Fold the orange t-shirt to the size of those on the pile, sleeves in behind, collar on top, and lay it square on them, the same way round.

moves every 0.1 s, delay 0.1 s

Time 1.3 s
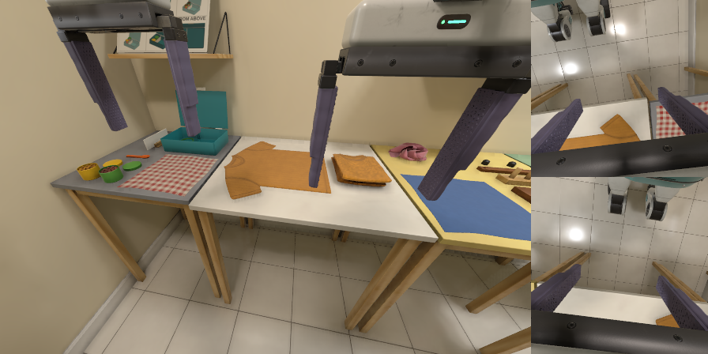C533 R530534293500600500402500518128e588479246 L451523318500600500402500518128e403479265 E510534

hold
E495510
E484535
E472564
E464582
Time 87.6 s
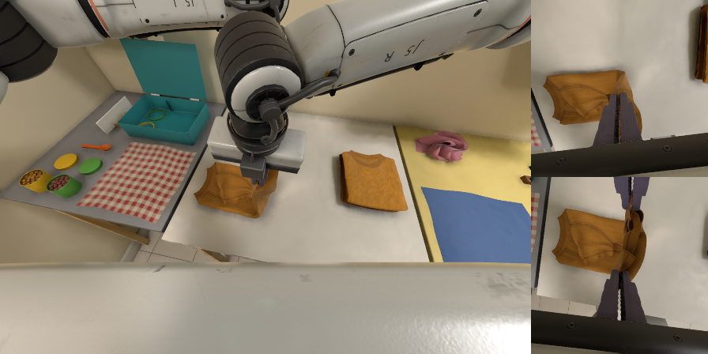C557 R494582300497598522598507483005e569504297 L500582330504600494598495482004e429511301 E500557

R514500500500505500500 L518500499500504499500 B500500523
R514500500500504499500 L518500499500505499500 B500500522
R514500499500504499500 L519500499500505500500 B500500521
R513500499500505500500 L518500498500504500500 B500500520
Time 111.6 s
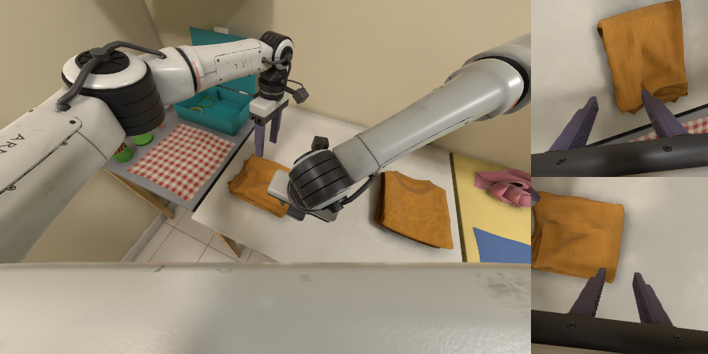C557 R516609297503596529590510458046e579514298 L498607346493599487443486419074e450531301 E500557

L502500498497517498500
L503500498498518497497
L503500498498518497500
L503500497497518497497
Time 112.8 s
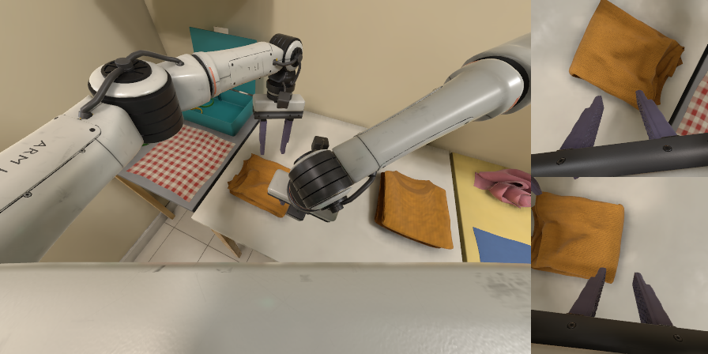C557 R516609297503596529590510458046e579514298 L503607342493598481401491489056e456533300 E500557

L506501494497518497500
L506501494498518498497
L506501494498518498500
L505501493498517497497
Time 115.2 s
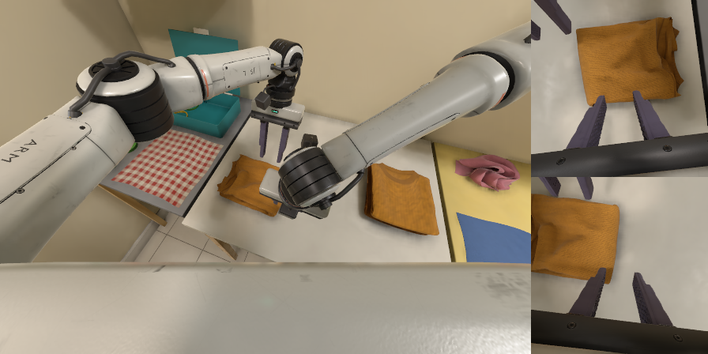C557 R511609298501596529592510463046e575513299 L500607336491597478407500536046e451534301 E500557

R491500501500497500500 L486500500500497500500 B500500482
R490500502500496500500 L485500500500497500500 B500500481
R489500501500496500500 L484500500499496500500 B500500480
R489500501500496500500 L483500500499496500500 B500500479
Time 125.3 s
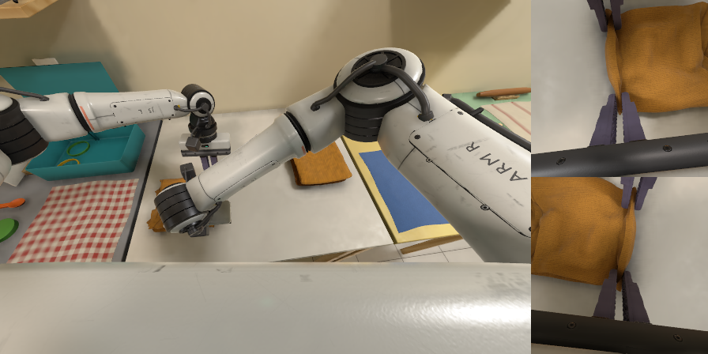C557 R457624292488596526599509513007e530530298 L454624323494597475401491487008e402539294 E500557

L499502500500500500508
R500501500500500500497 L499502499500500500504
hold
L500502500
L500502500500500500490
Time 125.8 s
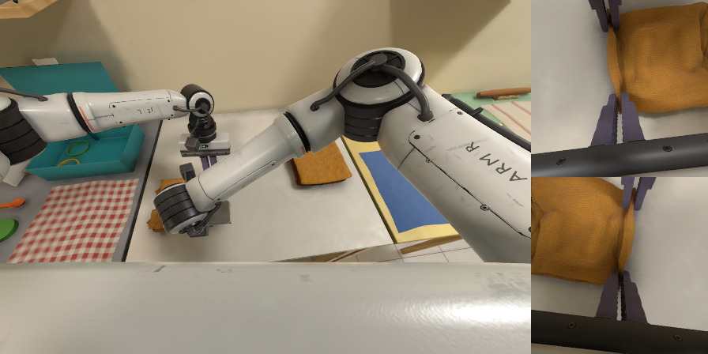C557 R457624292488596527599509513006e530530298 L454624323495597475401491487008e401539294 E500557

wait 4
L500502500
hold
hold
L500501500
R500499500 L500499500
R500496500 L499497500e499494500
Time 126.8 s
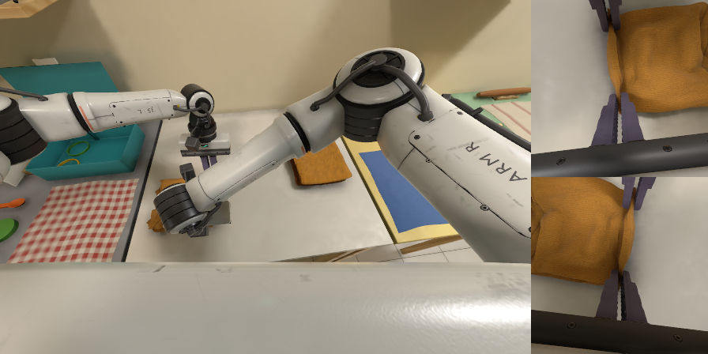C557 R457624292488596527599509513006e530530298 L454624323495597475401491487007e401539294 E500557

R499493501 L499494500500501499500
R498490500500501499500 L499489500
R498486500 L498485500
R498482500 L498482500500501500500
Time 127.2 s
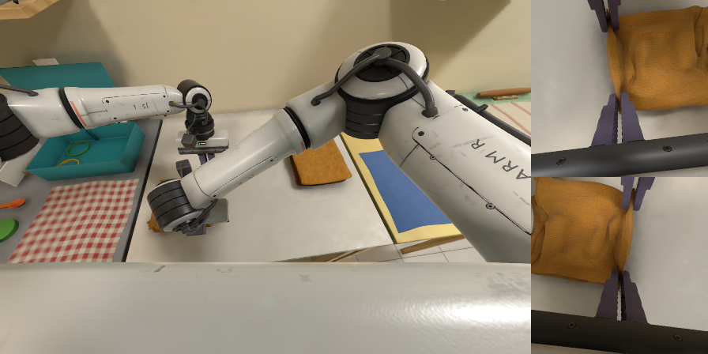C557 R456621292489596527599508512006e529528298 L453621323495597475401492488007e400537293 E500557

R499479501500501499500 L498479500500501499500
R500476501 L499475501
R500473501500500499500 L499473501500500499500
R500471501500499498500 L499471501500500499500
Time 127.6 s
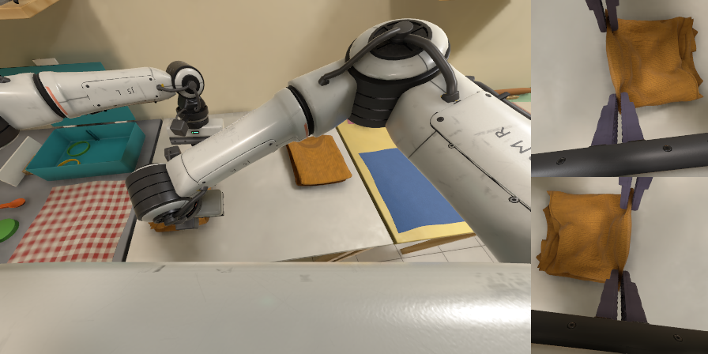C557 R456611292490596527599507511006e530524298 L453611323496597475401493488007e398533292 E500557

R500470502 L499470502500500499500
R500468502500500498500 L499468502500499498500
R500467502500499498500 L500467502
R500466502 L500466502500499499500
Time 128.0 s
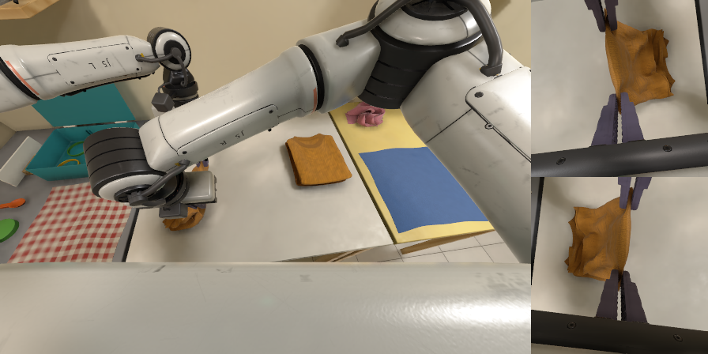C557 R456597293492596527599504512006e531517297 L452597323499597476401496487007e396527291 E500557

R501466503500499499500 L500466503500499499500
R503465504500498498500 L502465504500498498500
R504465505501497498500 L503464505500498498500e504482500
R506466506501497498500 L503465506500498498500
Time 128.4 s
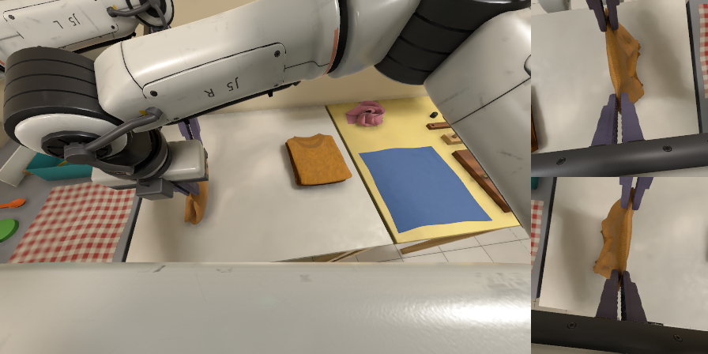C557 R457581294494596527599502515006e533509296 L453581325502597476401498485007e396521290 E500557

R508468507500497498500 L504468506500497498500
R510473509500494497500 L505473507500494497500
R513478511501491496500 L506478508501491497500
R515482511502491496500 L506483509501490496500
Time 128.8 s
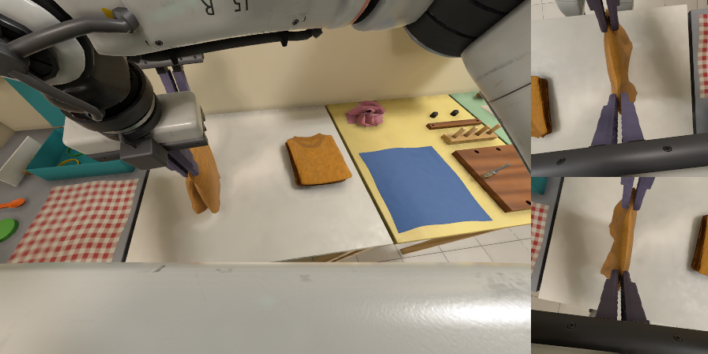C557 R461568298495596527597498523006e537503295 L454567328507597477403502478007e398515290 E500557

R516486510501491496500 L506486508501490496500
R514490510501492496500 L505490507501492497500
R512493508501494497500 L504493506501494498500
R508496505501496498500 L503496504501496498500
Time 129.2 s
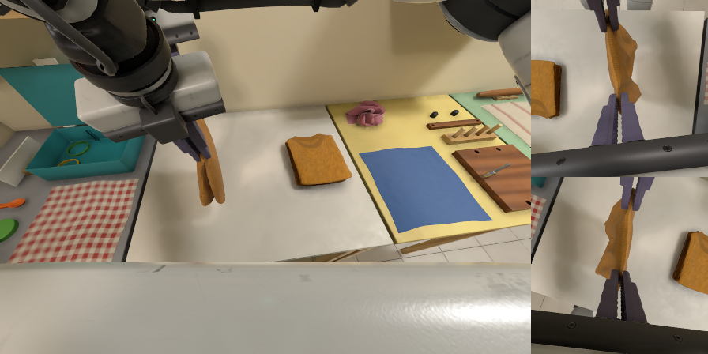C557 R467562303497596528593493535006e543500296 L457562331515597479407507465007e398513290 E500557

R505498503500498499500 L502498502501497498500
L500499501
R500500501500499500500
hold
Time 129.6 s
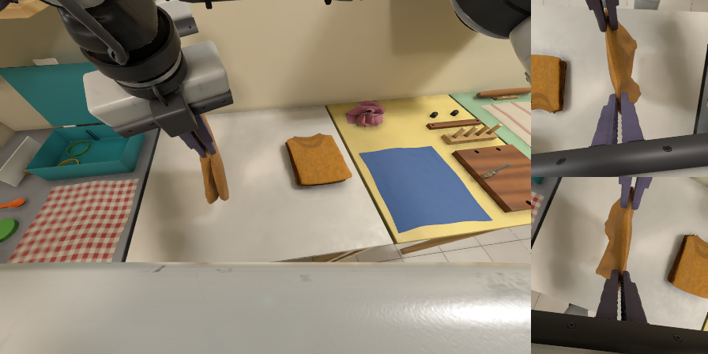C557 R469561304497596528592491538006e545500296 L457561332518597481408509462007e398513290 E500557

hold
hold
hold
hold
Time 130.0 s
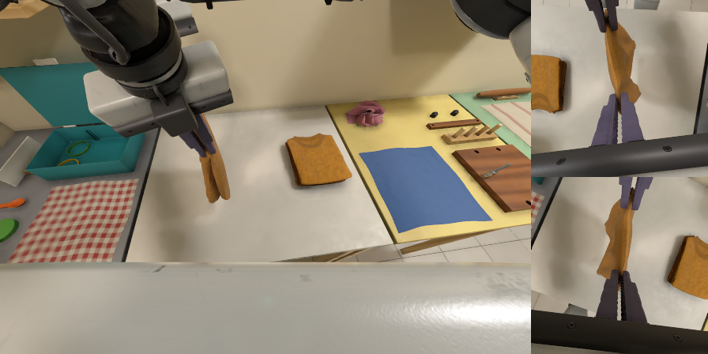C557 R469561304497596529592491538006e545500296 L457561332517597481408509462007e398513290 E500557

hold
hold
hold
hold
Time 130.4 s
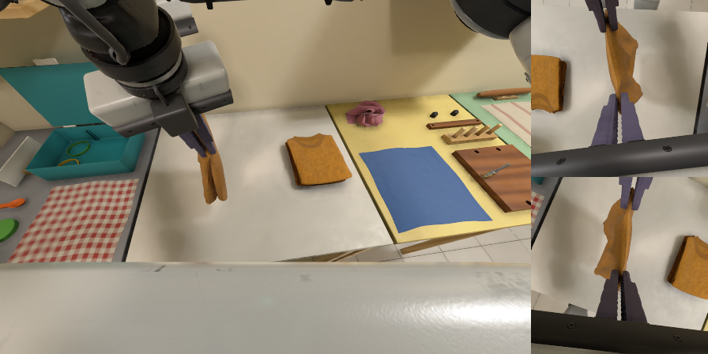C557 R469561304497596529592491538006e545500296 L457561332517597481408509462007e398513290 E500557

hold
hold
hold
hold
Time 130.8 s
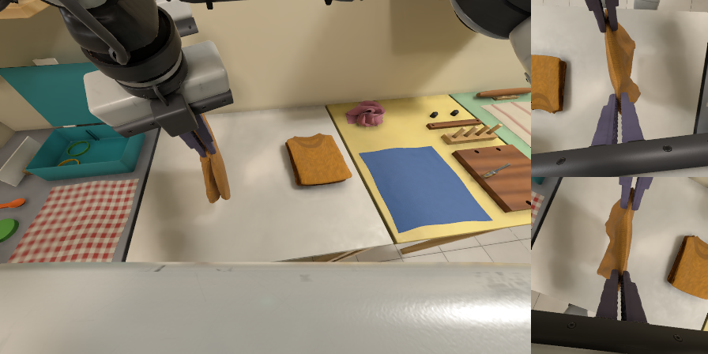C557 R469561304497596529592491538006e545500296 L457561332517597481408509462007e398513290 E500557

hold
hold
hold
hold
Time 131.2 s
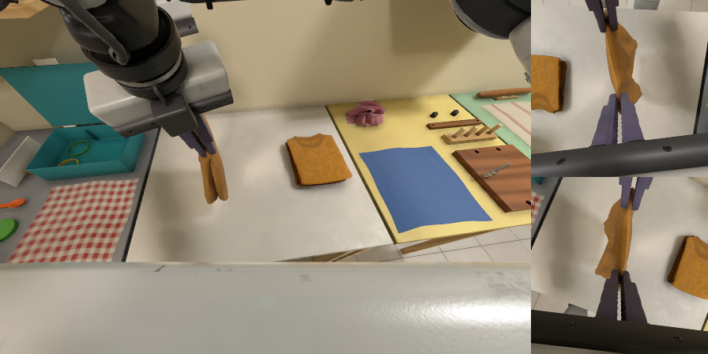C557 R469561304497596529592491538006e545500296 L457561332517597481408509462007e398513290 E500557

hold
hold
hold
hold
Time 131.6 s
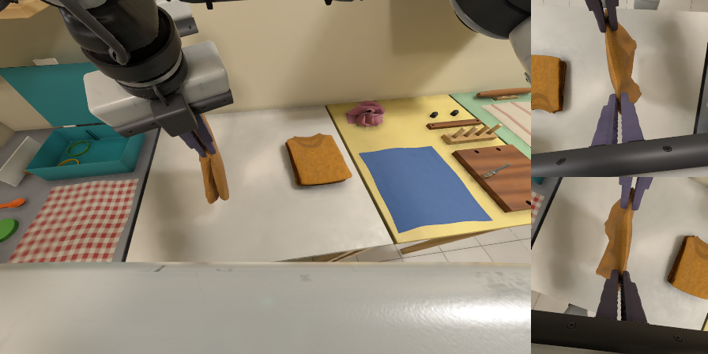C557 R469561304497596529592491538006e545500296 L457561332517597481408509462007e398513290 E500557

hold
hold
hold
hold
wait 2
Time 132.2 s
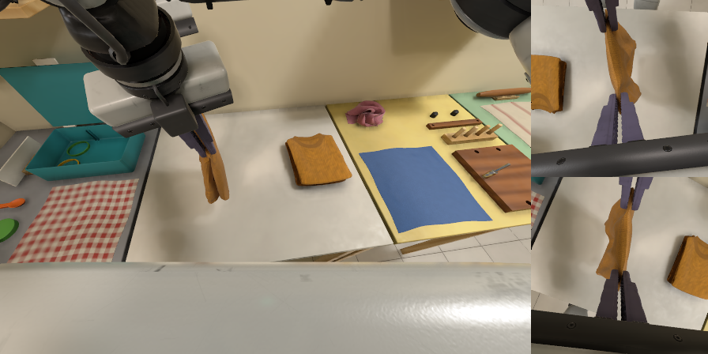C557 R469561304497596529592491538006e545500296 L457561332517597481408509462007e398513290 E500557

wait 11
R501500500 L501500500
R503499501501499499500 L501500501500499500500
R505499502501498499500 L502499502500498499500
R506499504501497499500 L503498503501496499500
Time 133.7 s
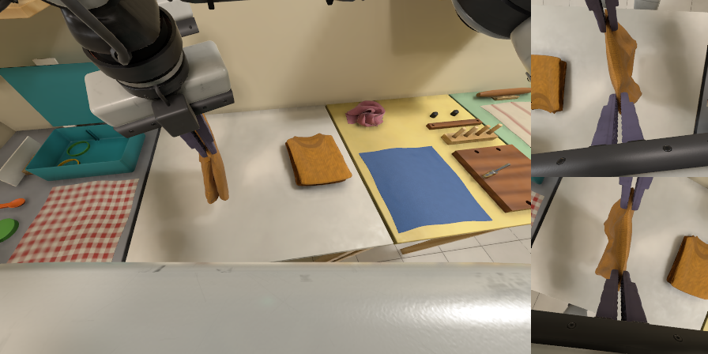C557 R470561304497596529592491538006e546500296 L458561332517597481408509462007e398512290 E500557

R508498505501495498500 L505498503502495498500
R511498506501494498500 L506498504502495498500
R514497508501493498500 L507497505501494497500
R516497510502493497500 L509497506502492497500
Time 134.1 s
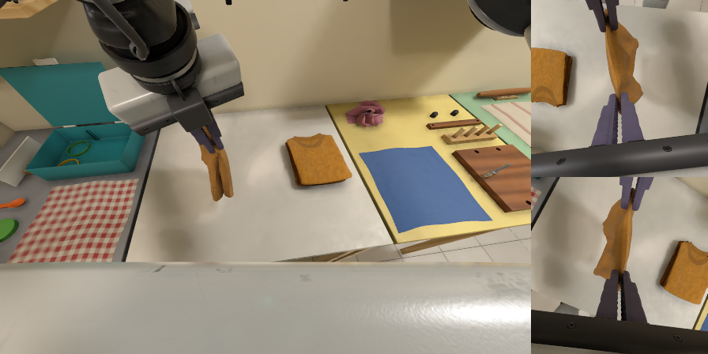C557 R473560306497595531589488544006e550499296 L460560334521597484411512456007e397512290 E500557

R518497512502492496500 L510497507502490497500
R520496513503490496500 L512496508503490496500
R523496515503489496500 L514496509503490496500
R524497516503489496500 L515497509503489496500
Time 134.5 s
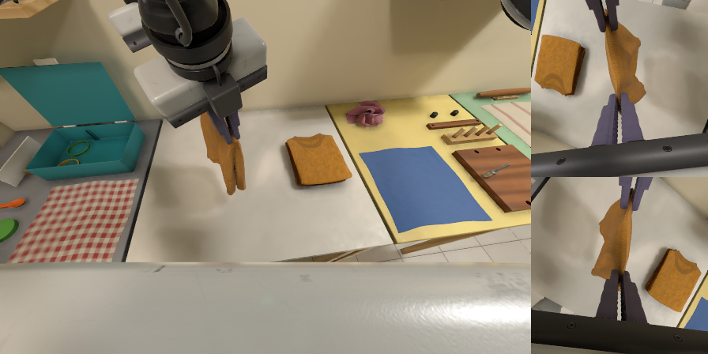C557 R481559311498594533582482555006e558499297 L464559337527596491418518445007e397512289 E500557

R525498517503489495500 L516498510503488495500e499497499
R525498518503489495500 L516498510503488495500
R525499518503489496500 L516498510503489496500
R526499519503489496500 L517498511504489496500
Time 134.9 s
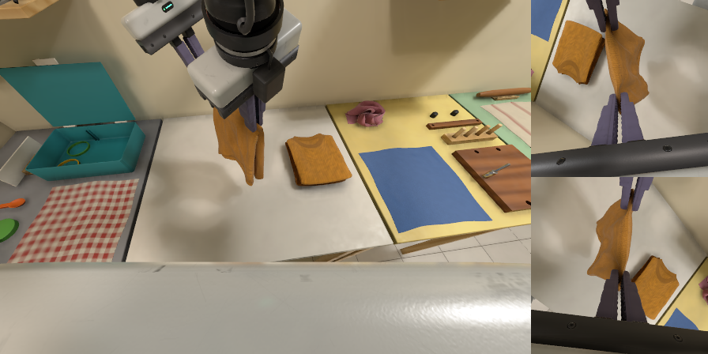C557 R492558319498593537570474567006e569500296 L471558341534594500431525433007e397512289 E500557

R526499520504488496500 L518499511505488496500
R526499522505488497500 L518499511505487497500
R527499523506488497500 L520499512506487497500
R528500523506487497500 L521500513506488497500
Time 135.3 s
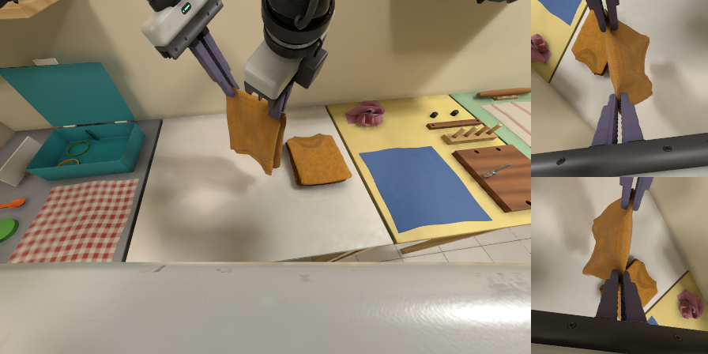C557 R504557328496590542555467577006e582503294 L479557346538592513445533423007e398511290 E500557

R529500524506487497500 L522500513506488497500
R529500525506488497500 L523499513506487497500
R528500526506488497500 L523499513506487497500
R528500526506488497500 L523500513506488496500
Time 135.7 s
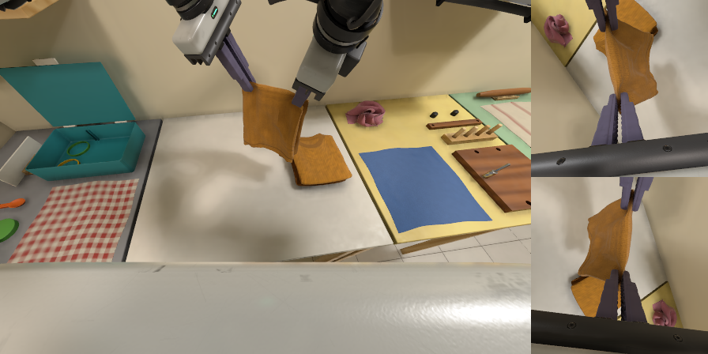C557 R517557339490587549538457582006e596508289 L489557352537588528462542418007e402510291 E500557

R528500526506488497500 L523500513506488496500
R527500526506487497500e523509484 L523500513506487497500e520491505
R526500526506488498500e521509484 L523500514506488498500e523490506
R525500526506489499500e518510486 L522500515506488499500
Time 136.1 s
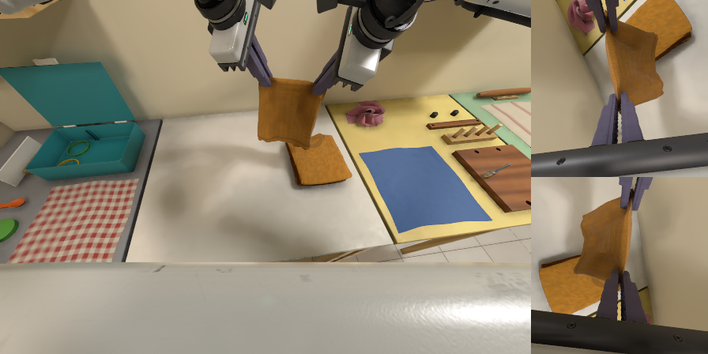C557 R529557351484583554520449584006e607513283 L499557358535584543480551416007e410507294 E500557

R524501527506489499500 L521501515506488499500
R524502527505489500500 L522502515506489499500
R522501526505489500500 L521502515505490499500
R520502524506490500500 L520502514505490500500
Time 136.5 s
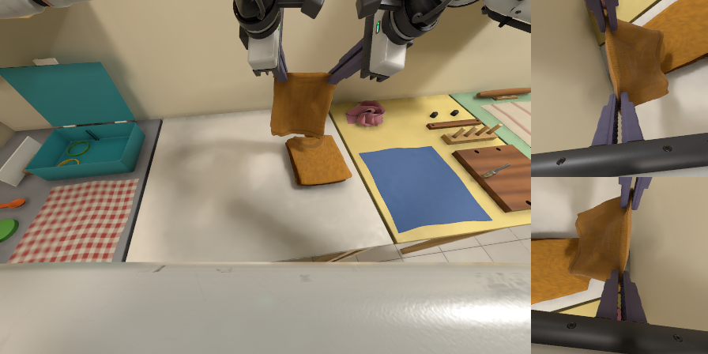C557 R540558363475578557506442581006e614518277 L509558364527579555495558419006e422504297 E500557

R518502522505491500500 L518502513505491500500
R516502520504492499500 L516502512504492500500
R514502517504494499500 L514502510503494499500
R512502514504495500500 L512502509503495499500
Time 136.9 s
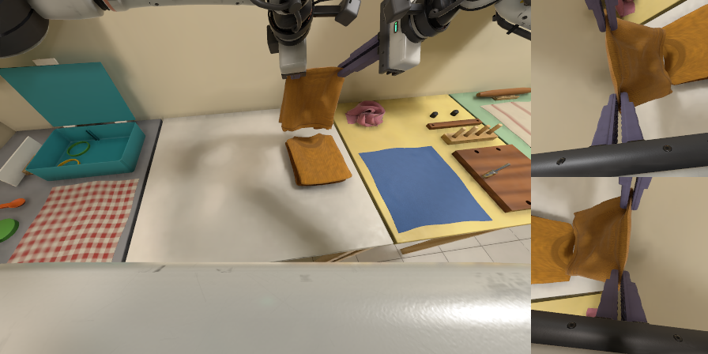C557 R548559373467574558494437577006e616522275 L517559370519575563506563423006e436505298 E500557

R509501511503496500500 L510501507503495500500
R507501509502497500500 L508501505503496500500
R504501506501497500500 L504501503
R502501503 L502501502501499500500
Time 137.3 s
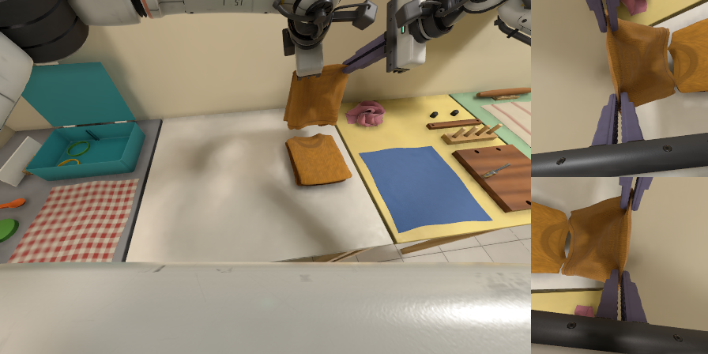C557 R553560378463572559490433574006e616524275 L522560374514572567511566426006e443506298 E500557

R501500502 L501500501500499500500
hold
hold
hold
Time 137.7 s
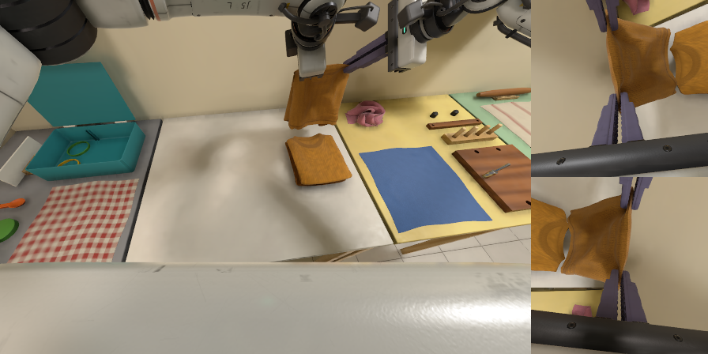C557 R553560379462571559488433574006e616525276 L523560374513572568512567427006e445506298 E500557

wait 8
R500500501 L500500501
R499501502 L500501502
R499503504 L500503504
R499504506 L499504506
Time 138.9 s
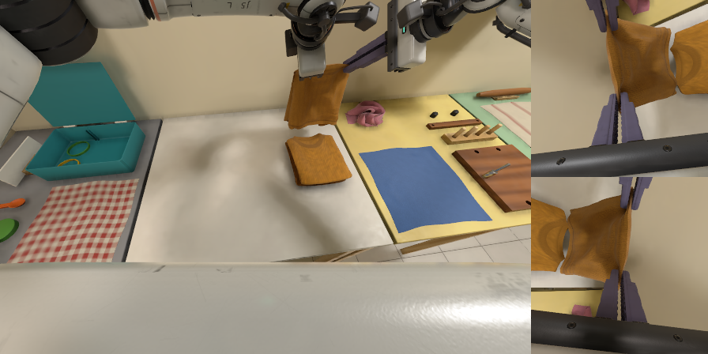C557 R553560380462571559488433574006e616525276 L523560375514572568512567426006e445506299 E500557

R499505507 L499505508
R499506508 L499506509
R499508510 L499508510
R499510510 L499510510
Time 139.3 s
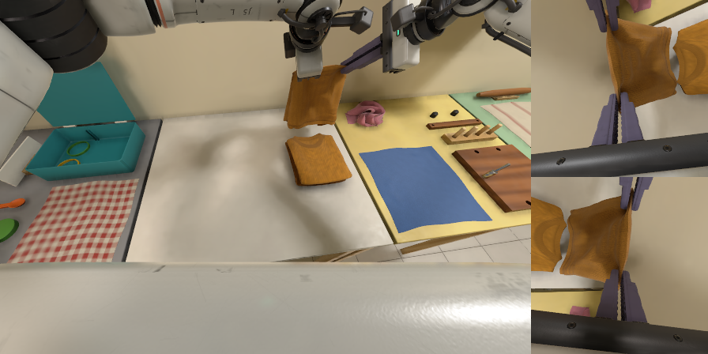C557 R553562383462572559488433574006e614525278 L522562378513572568512567426006e446508299 E500557

R498512509 L499512509
R499513508 L499513507
R499515506 L499514506
R499516504 L499515505
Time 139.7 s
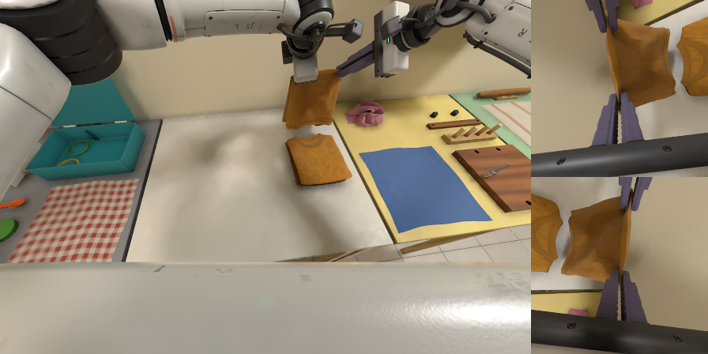C557 R552567387462572559488433574006e612528281 L522568382513572568512567426006e447512300 E500557

R500516503 L499516503
R500516501 L500516501
R501514496 L501514497
R502512492 L501512492
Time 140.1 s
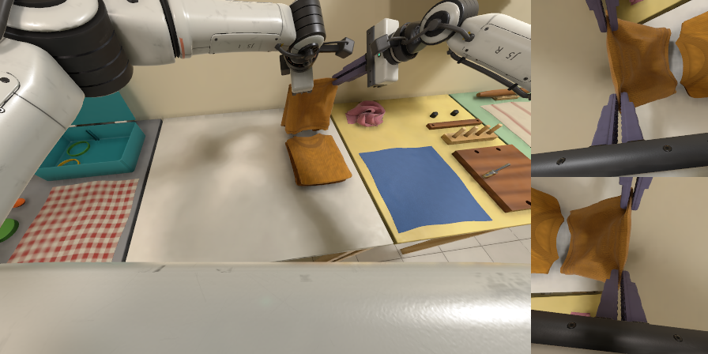C557 R552575388462571559488433574006e611531281 L522575383514572568512567426006e448516301 E500557

R502508488 L501509487
R502505485e510497490 L502506485
R503503483 L503503484
R503502482500499500500 L503501483
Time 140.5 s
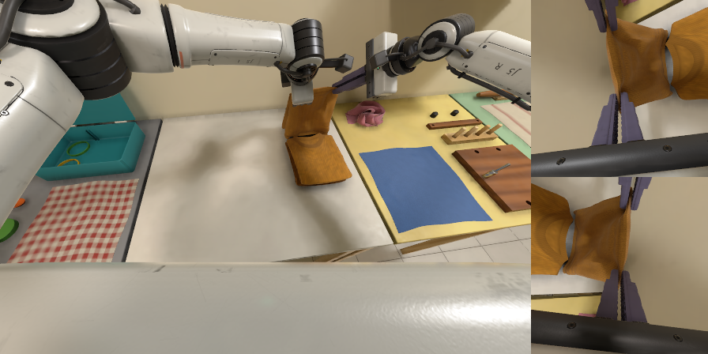C557 R553579383462571559488433573006e615531278 L522579378514572568512567427006e446516301 E500557

R503502482 L503501482e498493499
R503502481 L503501481e499493499
R503502481 L503501481e499494499
R503502481 L502502482
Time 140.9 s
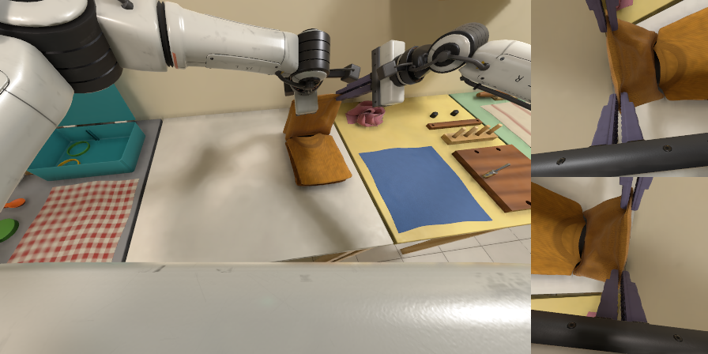C557 R554580375462571559488433573006e620531272 L524580370514572568512567427006e445514300 E500557

R503502482 L502503483
R502502484 L502503484
R502502486 L502502486
R502502488 L502501488
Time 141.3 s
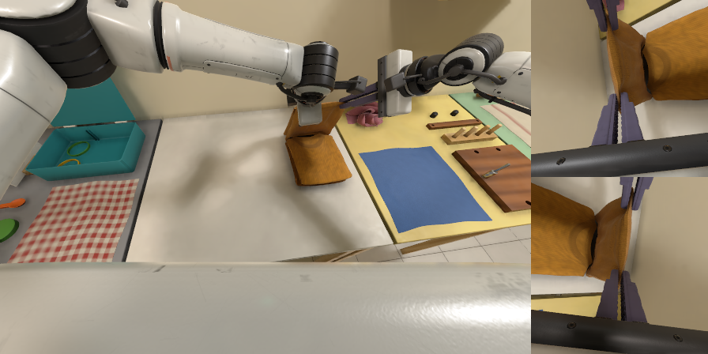C557 R555581367462571559488433573006e624531266 L525581362514572568512567427006e445513300 E500557

R501502490 L502501490
R501501492 L502501492
R501501495 L501501494
R501501497 L501501497
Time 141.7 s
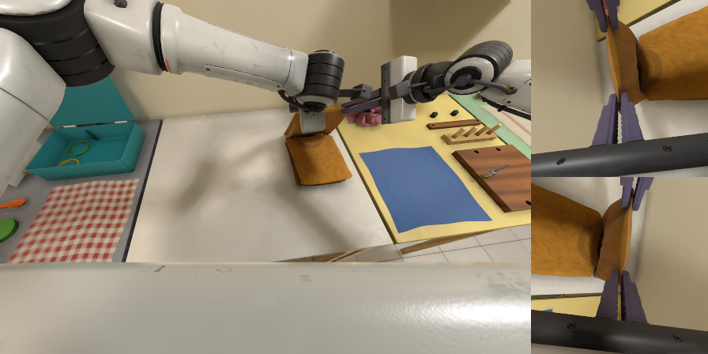C557 R556581363462571559488433573006e626531262 L526581358514572568512567427006e445512300 E500557

hold
hold
hold
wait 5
R500500499 L500500498
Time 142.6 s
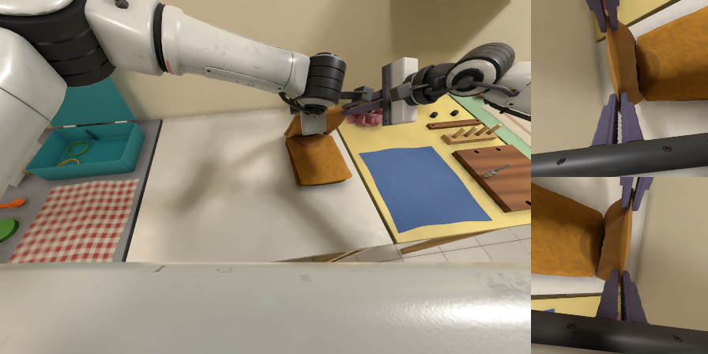C557 R556582362462571559488433573006e626531261 L526582357514572568512567427006e445512300 E500557

R500501497 L500501497
R501503494 L500502494
R501504491501500500500 L501504491501500500500
R502506488 L502506489
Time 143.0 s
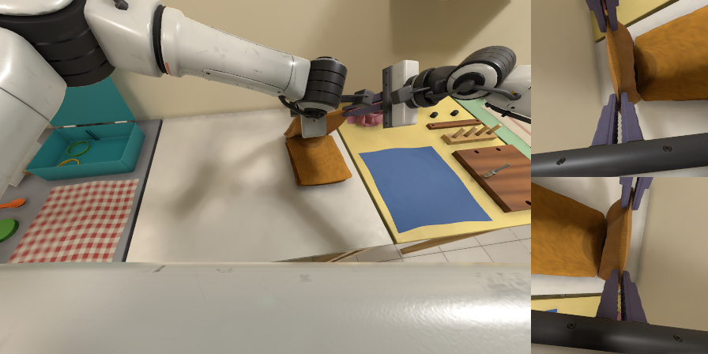C557 R556583360462571559488433573006e627531260 L526583355514572568512567427006e445512300 E500557

R503508485 L503509486
R503510484501500500500 L503510483501499500500
R503511483 L503511482
R503512482 L503512482501500500500
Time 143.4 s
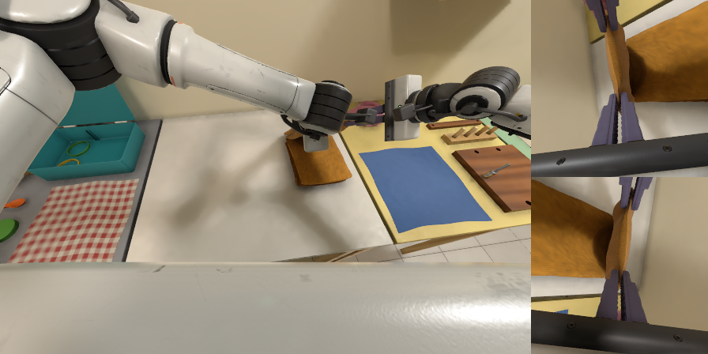C557 R558586354462570560488432572006e629532255 L527586348513571569512568428006e447513300 E500557

R502513482501499500500 L503513483501500500500
R502514482 L503514483
R503514483501500500500 L502514483501500500500
R503516483 L502515483501500500500
